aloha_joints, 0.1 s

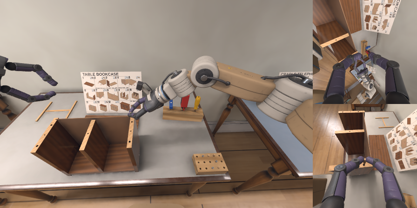R joints 83 11 -80 83 -49 4 165, 431 102 332, 7 76 -64, 100 -9 0, 3, tips 0 -10 146, 0 10 146. L joints 126 77 -89 121 -73 18 -43, 407 329 471, 52 -42 -74, 82 0 57, 16, tips 0 16 146, 0 -16 146. Torso joints 608. Base. Head 0 44. Camera 99 2 701, 72 0 -70, 0 -100 0
[2.191, 1.340, -1.549, 2.106, -1.279, 0.322, -0.750, 0.13, 0.000, 0.016, 0.146, 0.000, -0.016, 0.146, 1.448, 0.194, -1.399, 1.455, -0.854, 0.076, 2.884, 0.02, 0.000, -0.010, 0.146, 0.000, 0.010, 0.146, 0.608, 0.000, 0.000, 0.000, 0.000, 0.767]

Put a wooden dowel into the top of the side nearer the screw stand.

[2.191, 1.340, -1.549, 2.105, -1.279, 0.323, -0.751, 0.13, 0.000, 0.016, 0.146, 0.000, -0.016, 0.146, 1.429, 0.198, -1.403, 1.456, -0.838, 0.071, 2.869, 0.00, 0.000, -0.004, 0.143, 0.000, 0.000, 0.142, 0.608, 0.000, 0.000, 0.000, 0.001, 0.767]
